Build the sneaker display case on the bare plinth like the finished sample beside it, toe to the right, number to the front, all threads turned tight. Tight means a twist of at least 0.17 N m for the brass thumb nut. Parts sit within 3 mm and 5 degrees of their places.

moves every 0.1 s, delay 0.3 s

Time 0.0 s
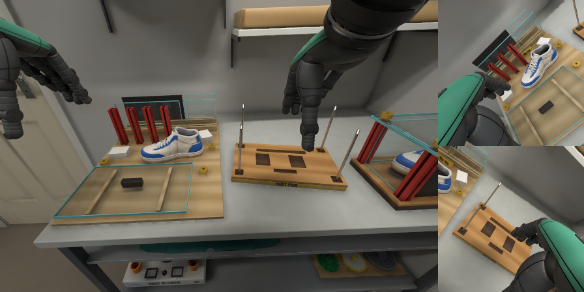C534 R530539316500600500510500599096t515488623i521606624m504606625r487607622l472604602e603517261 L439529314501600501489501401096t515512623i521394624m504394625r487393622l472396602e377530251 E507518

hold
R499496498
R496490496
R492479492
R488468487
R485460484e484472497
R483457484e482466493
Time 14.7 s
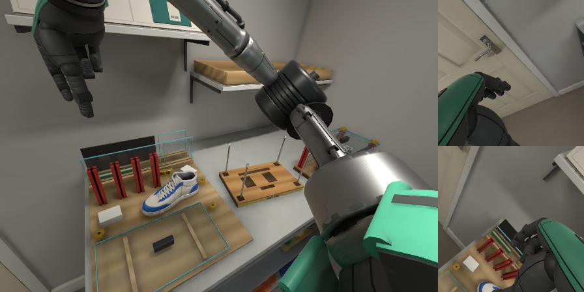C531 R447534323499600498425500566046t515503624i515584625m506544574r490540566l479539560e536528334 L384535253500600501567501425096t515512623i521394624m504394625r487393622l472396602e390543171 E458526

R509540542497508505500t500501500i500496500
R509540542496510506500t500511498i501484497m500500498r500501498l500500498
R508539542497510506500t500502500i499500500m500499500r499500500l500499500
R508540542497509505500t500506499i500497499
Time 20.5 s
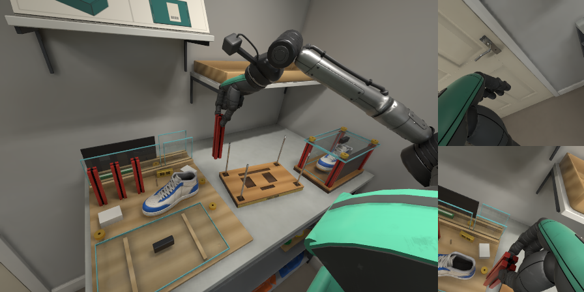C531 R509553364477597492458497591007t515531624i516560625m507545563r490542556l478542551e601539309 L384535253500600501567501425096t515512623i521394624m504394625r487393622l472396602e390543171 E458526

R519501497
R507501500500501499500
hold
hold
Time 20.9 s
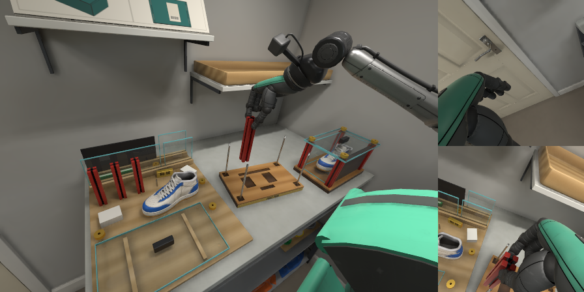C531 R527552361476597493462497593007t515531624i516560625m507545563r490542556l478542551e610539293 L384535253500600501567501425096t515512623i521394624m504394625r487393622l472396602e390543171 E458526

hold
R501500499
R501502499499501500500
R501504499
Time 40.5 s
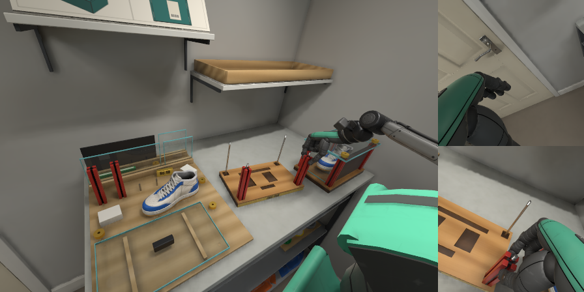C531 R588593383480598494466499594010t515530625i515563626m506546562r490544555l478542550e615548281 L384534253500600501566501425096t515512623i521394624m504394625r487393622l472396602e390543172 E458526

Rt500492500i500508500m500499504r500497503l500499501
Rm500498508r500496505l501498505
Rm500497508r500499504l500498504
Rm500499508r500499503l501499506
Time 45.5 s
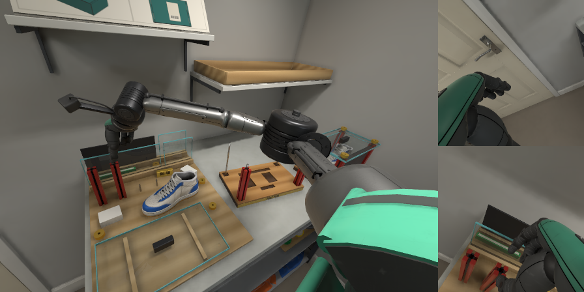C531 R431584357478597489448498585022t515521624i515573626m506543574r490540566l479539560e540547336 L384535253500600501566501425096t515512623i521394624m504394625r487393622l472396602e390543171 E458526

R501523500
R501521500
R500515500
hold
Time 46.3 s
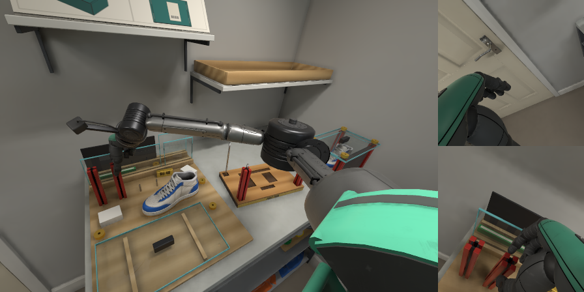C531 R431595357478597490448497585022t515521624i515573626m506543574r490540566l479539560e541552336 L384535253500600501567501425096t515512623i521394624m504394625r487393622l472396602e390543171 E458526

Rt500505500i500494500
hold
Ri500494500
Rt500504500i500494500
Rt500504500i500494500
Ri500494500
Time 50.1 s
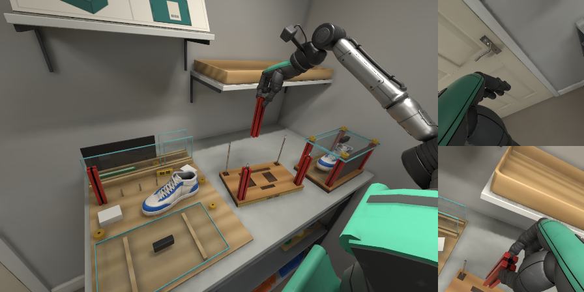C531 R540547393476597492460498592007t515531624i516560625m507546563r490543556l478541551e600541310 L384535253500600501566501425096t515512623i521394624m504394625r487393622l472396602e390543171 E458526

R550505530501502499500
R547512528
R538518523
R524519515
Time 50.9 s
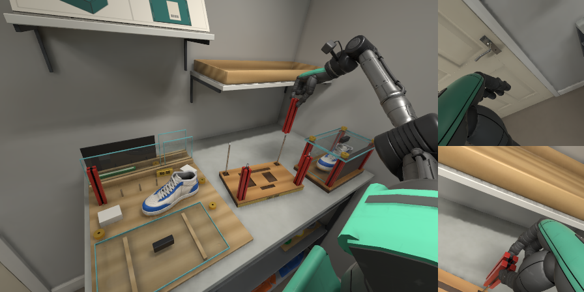C531 R574552414476597493463497593007t515531624i516560625m507546563r490543556l478541551e591540319 L384535253500600501566501425096t515512623i521394624m504394625r487393622l472396602e390543171 E458526

R499499500
hold
hold
R500500500
R501501501500502500500
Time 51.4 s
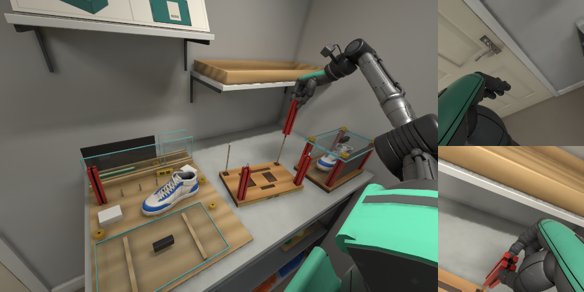C531 R575553414476597494464497593007t515531624i516560625m507546563r490543556l478541551e591540319 L384535253500600501567501425096t515512623i521394624m504394625r487393622l472396602e390543171 E458526

R501503501
R501504500
R500504500
R500505500t506535484i507467483
R500505500
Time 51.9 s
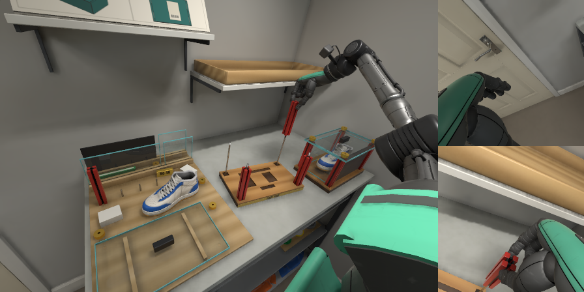C531 R575554414476597494465497594007t515531624i516560625m507546563r490543556l478541551e592540318 L384535253500600501566501425096t515512623i521394624m504394625r487393622l472396602e390543171 E458526

R500506499
R500506500
R500506500
R501505500
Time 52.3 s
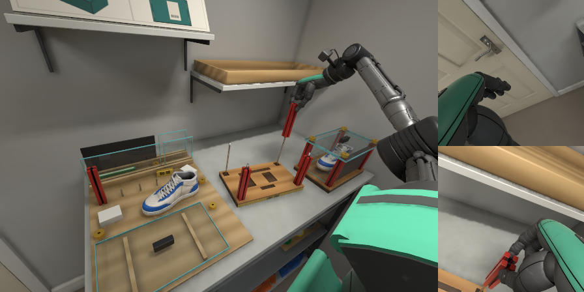C531 R575556414476597494465497594007t516531624i516560625m507546563r490543556l478541551e593540318 L384535253500600501566501425096t515512623i521394624m504394625r487393622l472396602e390543171 E458526

R500503499
hold
hold
R500500500
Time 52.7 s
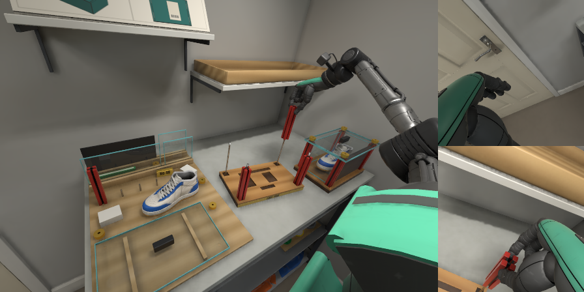C531 R575559414476597494465497594007t516531624i516560625m507546563r490543556l478541551e594541317 L384535253500600501566501425096t515512623i521394624m504394625r487393622l472396602e390543171 E458526

hold
R500501500
R500506500
R500516500
R500530500
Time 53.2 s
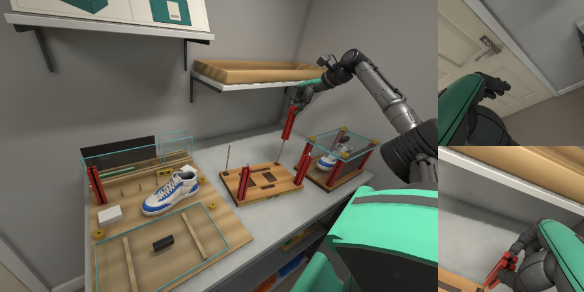C531 R575559414476597494465497594007t516531624i516560625m507546563r490543556l478541551e594541316 L384535253500600501566501425096t515512623i521394624m504394625r487393622l472396602e390543171 E458526

R500541500
R500548499
R501549499t503534484
R500544500
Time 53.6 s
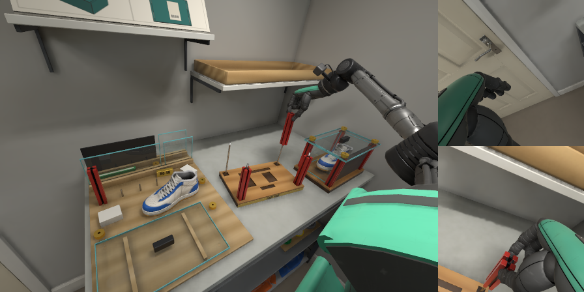C531 R575568414477597494465498594007t516531624i516560625m507546563r490543556l478541551e596542315 L384535253500600501566501425096t515512623i521394624m504394625r487393622l472396602e390543172 E458526

R500535500
R499523500
R500515500500501499500
R500510500
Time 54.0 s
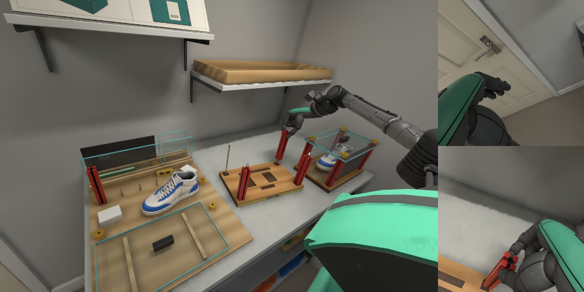C531 R575586414476597494465498594007t516531624i516560625m507546563r490543556l478541551e598543312 L384535253500600501566501425096t515512623i521394624m504394625r487393622l472396602e390543171 E458526

R500508500
hold
hold
Rt504531487i506469485
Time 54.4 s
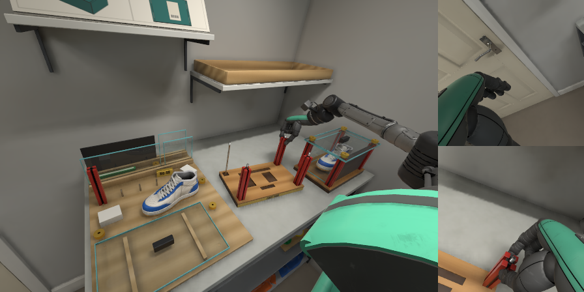C531 R575593414477597494466498594007t515531624i516560625m507546563r490543556l478541551e599543312 L384535253500600501567501425096t515512623i521394624m504394625r487393622l472396602e390543172 E458526

Rt502515496i503485495
Rt500499500i500501500
R499500500t500499500
R499500500t500499500i499501500
Rt500499500i499501500
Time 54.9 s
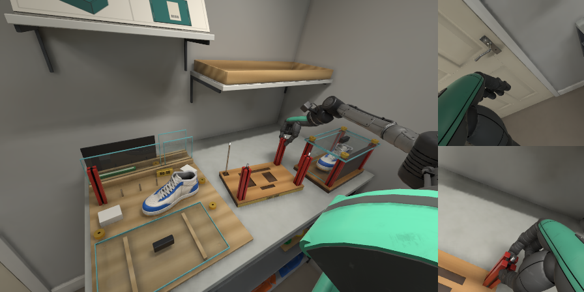C531 R575593414477597494466498594008t515531624i516560625m507546563r490543556l478541551e599543312 L384535253500600501566501425096t515512623i521394624m504394625r487393622l472396602e390543172 E458526

Rt500497500i499503500
Rt500491499i500511499m500498504r500500503l500500503
Rt500491500m500499504r500499504l500499503
Rt500495500i500507500m500500506r500498507l501498506
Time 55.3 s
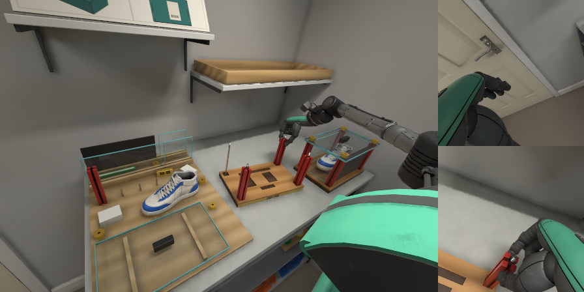C531 R575593414477597494466498594011t515528624i515563626m507546563r490543556l478541551e599543312 L384535253500600501566501425096t515512623i521394624m504394625r487393622l472396602e390543172 E458526

Rm499500506r500499504l500499504
Rt500502500m499500506r500500504l500500503
R500499500i500499500m500499505r500500502l500500502
Rt500501500r500500502
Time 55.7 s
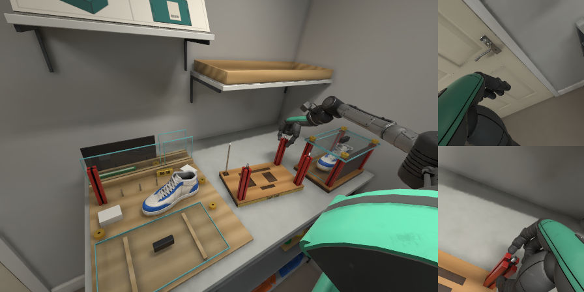C531 R575593414477597494466498594024t515520624i515573625m507544567r490541560l478540554e599543312 L384535253500600501566501425096t515512623i521394624m504394625r487393622l472396602e390543172 E458526

R500498500m500500502r500500502
R500493500r500500502l500500501
R500486500
R496481496501498500500r500499501
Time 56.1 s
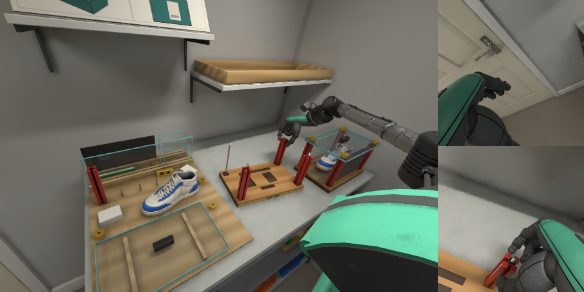C531 R575593414477597494466498594022t515521624i515573625m506544573r490541564l478540558e599543312 L384535253500600501566501425096t515512623i521394624m504394625r487393622l472396602e390543172 E458526

R488480491502496499500
R475482484505492498500l501499501
R462484477508488498500
R454486472509486497500
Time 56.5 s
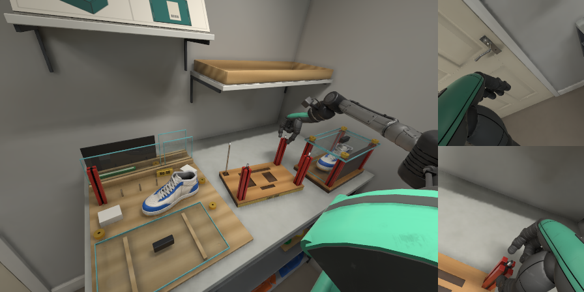C531 R575589414477597494465498594022t515521624i515573625m506544574r490541566l478540559e599543311 L384535253500600501566501425096t515512623i521394624m504394625r487393622l472396602e390543171 E458526

R450486470509485497500
R449488471510484497500
R448490472510484497500
R448493473510484497500
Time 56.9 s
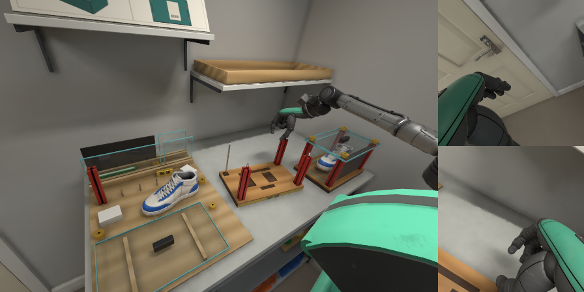C531 R562582406481598500452490587022t515521624i515573625m506544574r490540566l479539560e604540304 L384535253500600501566501425096t515512623i521394624m504394625r487393622l472396602e390543172 E458526

R447494474510484497500
R447495475510484497500e498504504
R446496475510483497500
R446497477510483497500
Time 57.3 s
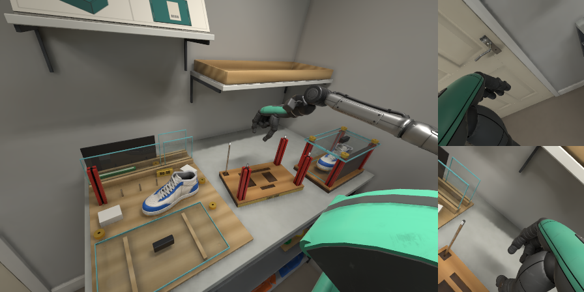C531 R541578395485598510434482573022t515521624i515573625m506544574r490540566l479539560e607538300 L384535253500600501567501425096t515512623i521394624m504394625r487393622l472396602e390543172 E458526

R446498478510483497500
R445500478510484497500
R445501478510484497500
R445502479510483497500
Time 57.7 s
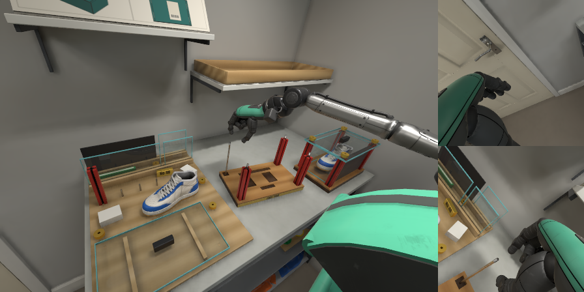C531 R520577385486597521418476553022t515521624i515573625m506544574r490540566l479539560e605540303 L384535253500600501567501425096t515512623i521394624m504394625r487393622l472396602e390543172 E458526

R445502480511483497500
R445504481511484497500
R445504481511484497500
R446505481510484496500
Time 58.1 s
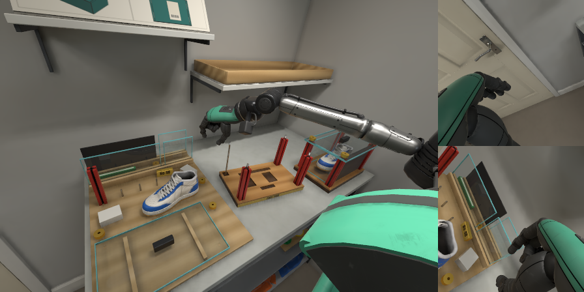C531 R498577377484594531408475529022t515521624i515573625m506544574r490540566l479539560e599542311 L384535253500600501567501425096t515512623i521394624m504394625r487393622l472396602e390543172 E458526

R446505481510483497500e465509525
R446505481510484497500
R446505482511484497500
R446506480510484497500
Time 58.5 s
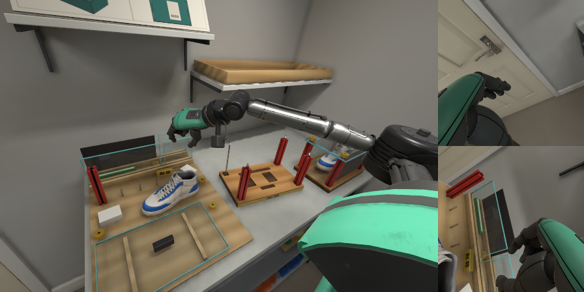C531 R476578370481589541403477504022t515521624i515573625m506544574r490540566l479539560e588546322 L384535253500600501567501425096t515512623i521394624m504394625r487393622l472396602e390543172 E458526

R446506480510484497500
R446505479510484497500
R447504478511484497500
R449504478510485497500e455503507
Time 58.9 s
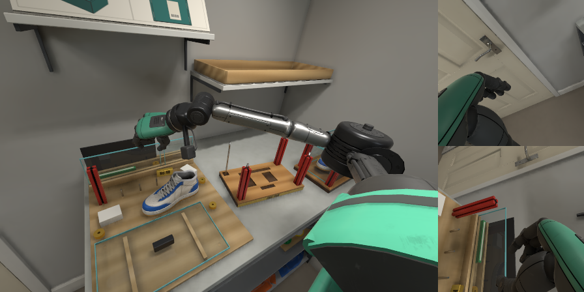C531 R454580363475584548404483479022t515521624i515573625m506544574r490540566l479539560e572550331 L384534253500600501567501425096t515512623i521394624m504394625r487393622l472396602e390543172 E458526

R451504478509486498500e455501504
R460503482508488498500e463500502
R473505486506491499500e474500501
R486503493e487501500
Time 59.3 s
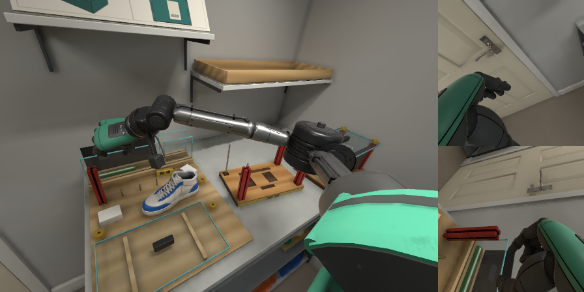C531 R433582354467579552410492457022t515521624i515573625m506544574r490540566l479539560e552553335 L384535253500600501566501425096t515512623i521394624m504394625r487393622l472396602e390543172 E458526

hold
R500500499500500500500
hold
hold
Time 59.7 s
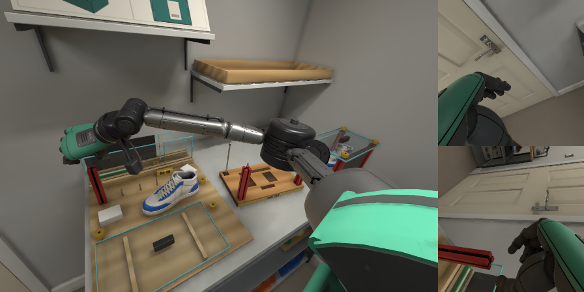C531 R420584348462575554416498445022t515521624i515573625m506544574r490540566l479539560e541552336 L384535253500600501567501425096t515512623i521394624m504394625r487393622l472396602e390543172 E458526

R501506501
R501513501
R502521501
R501523500
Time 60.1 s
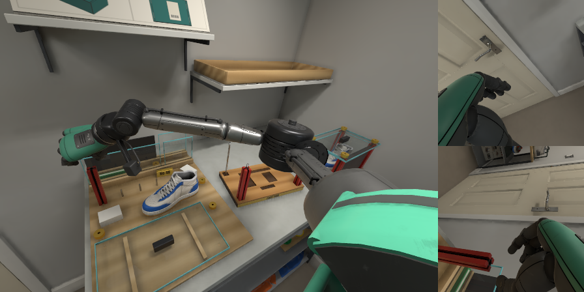C531 R420584348462575554416498445022t515521624i515573625m506544574r490540566l479539560e541553336 L384535253500600501566501425096t515512623i521394624m504394625r487393622l472396602e390543172 E458526

R501521500
R500515500
R500508500
hold
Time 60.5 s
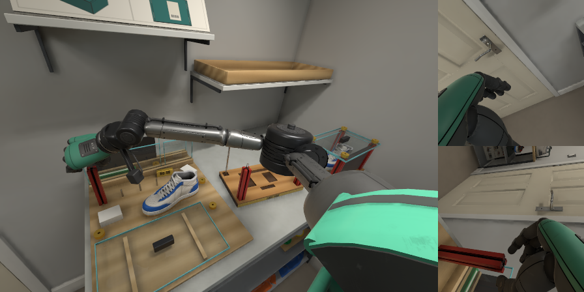C531 R420591349462575554416498445022t515521624i515573625m506544574r490540566l479539560e541556335 L384535253500600501567501425096t515512623i521394624m504394625r487393622l472396602e390543172 E458526

hold
hold
Rt500504500i500495500
hold
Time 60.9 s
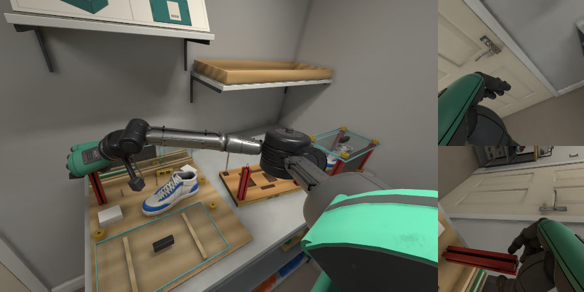C531 R420595349462575554416498445022t515521624i515573625m506544574r490540566l479539560e541557335 L384535253500600501567501425096t515512623i521394624m504394625r487393622l472396602e390543172 E458526

Rt500504500i500495500
Rt500504500i500494500
Ri500495500
Rt500504500i500494500
Rt500504500i500494500
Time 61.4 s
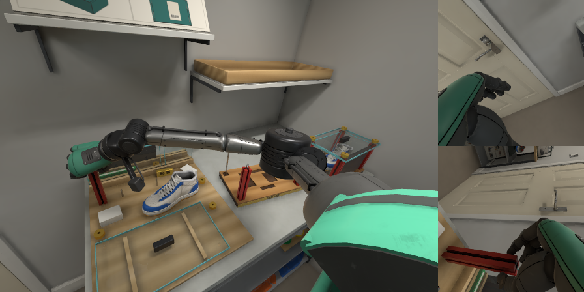C531 R420595349462575554416498445016t515525624i515568626m506544574r490540566l479539560e541557335 L384535253500600501566501425096t515512623i521394624m504394625r487393622l472396602e390543172 E458526

Rt500504500i501494500
Rt500505499i501493498
Rt502519494i504480492m500500497r500500497l500500498
Rt504532487i506469485l501500497
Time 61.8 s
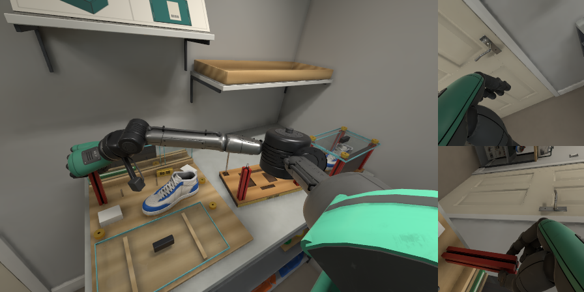C531 R420595349462575554416498445010t515528624i515562626m506544574r490540566l479539560e541557335 L384535253500600501566501425096t515512623i521394624m504394625r487393622l472396602e390543172 E458526

Rt504536484i506467482m500500497r500500497
R501495500t504536484i506466482m500500497r500500497l501501497
R501487500m500500497r500500497
R502475501500501500500m500500497r500500497l500500497
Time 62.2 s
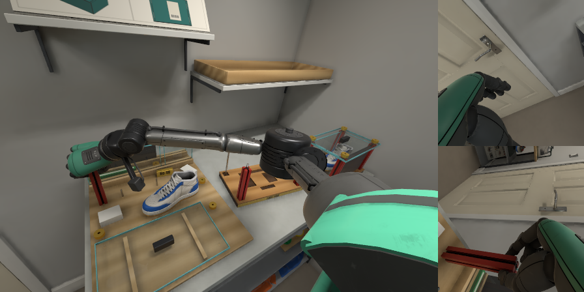C531 R420595348462575554416497445007t515530624i516560625m506544572r490540564l479539558e541557335 L384535253500600501566501425096t515512623i521394624m504394625r487393622l472396602e390543172 E458526

R504465502m500500497r500500497l500500498
R514459506500502500500
R527461511500502500500m500500497r500501497l500501498
R540466516500502500500e534484500
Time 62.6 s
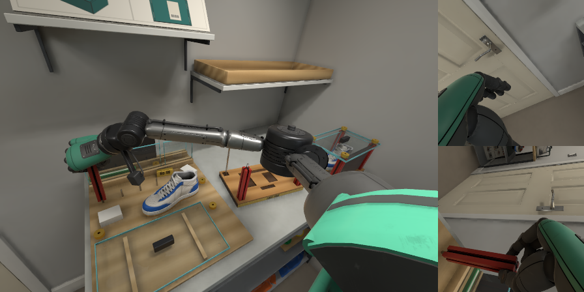C531 R421589349462575555416498446007t515530624i516560625m506544569r490540561l479539555e542556335 L384535253500600501567501425096t515512623i521394624m504394625r487393622l472396602e390543171 E458526

R546472519500502500500m500500497l500501498e540486497
R550476521500503500500
R551479522m500501498r499501499l500501499
R552482522499503499500
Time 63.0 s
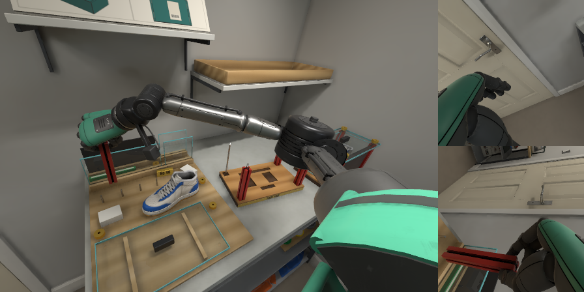C531 R432574354464575556415498448007t515530624i516560625m506544565r491541558l479540552e550550336 L384535253500600501566501425096t515512623i521394624m504394625r487393622l472396602e390543172 E458526

R552483523500505499500
R552484522500506500500m500500499r500502499
R553484522500505500500
R553485522
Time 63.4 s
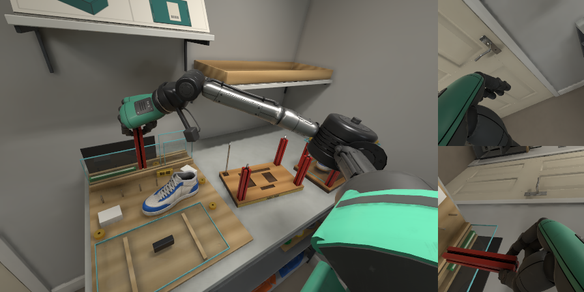C531 R452566362466575557413497451007t515530624i516560625m506545563r490541557l478541551e567547333 L384535253500600501566501425096t515512623i521394624m504394625r487393622l472396602e390543171 E458526

R553485522500503499500
R553486522
R553487522500502500500
R554488522
